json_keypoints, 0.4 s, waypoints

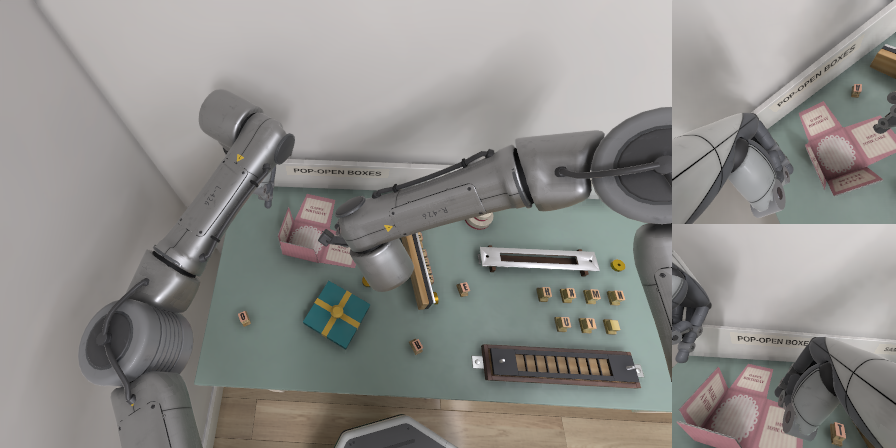R 664 21 87, 28 38 -88, 82 -56 2, 0, tips 23 48 87, 19 52 135, 6 47 80, -11 44 71. L 742 160 120, -49 15 -86, -82 26 51, 0, tips 22 -47 87, 19 -51 134, 7 -47 80, -11 -44 72. Base. Camera 323 110 784, 45 -10 -89, -24 -97 -1
{"right": {"points": [630.4, -23.9, 193.4, 656.0, 26.8, 87.2, 672.5, 15.5, 87.7], "thumb": [22.5, 47.7, 86.5], "index": [19.0, 52.2, 134.7], "middle": [6.5, 46.9, 80.4], "ring": [-10.7, 43.8, 71.2]}, "left": {"points": [800.6, 142.2, 222.9, 734.1, 163.0, 124.7, 750.5, 157.8, 114.6], "thumb": [22.4, -47.4, 86.7], "index": [18.7, -50.5, 134.1], "middle": [6.7, -47.2, 80.4], "ring": [-11.1, -43.9, 71.7]}, "base": [0.0, 0.0, 0.000]}

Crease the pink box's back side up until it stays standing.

{"right": {"points": [642.5, -6.3, 166.7, 666.0, 27.9, 53.7, 684.4, 21.0, 57.2], "thumb": [22.5, 47.8, 87.0], "index": [18.9, 52.3, 134.9], "middle": [6.5, 46.9, 80.3], "ring": [-10.7, 43.8, 71.1]}, "left": {"points": [803.1, 130.3, 223.8, 741.5, 161.1, 125.0, 756.9, 153.2, 115.0], "thumb": [22.5, -47.9, 87.0], "index": [18.7, -51.6, 134.3], "middle": [6.5, -47.0, 80.9], "ring": [-10.3, -43.8, 72.1]}, "base": [-0.1, 0.0, 0.000]}
